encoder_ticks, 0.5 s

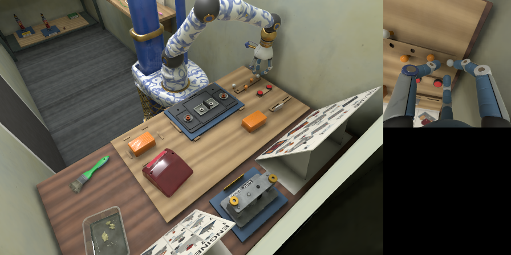R joints -6 31 58 102 -29 65 -1, 346 334 837, -1 -2 -100, 26 97 -2, 31, tips 0 -23 147, 20 12 147, -20 12 146. Torso joints 363. Base. Camera 878 -521 1574, -49 37 -79, 63 78 -2
1982,2401,2713,3204,1717,2791,2036,31,0,-23,147,20,12,147,-20,12,146,363,0,0,2048

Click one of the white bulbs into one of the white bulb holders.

1970,2408,2704,3207,1708,2770,2050,31,0,-24,147,21,12,147,-20,12,146,363,0,0,2048
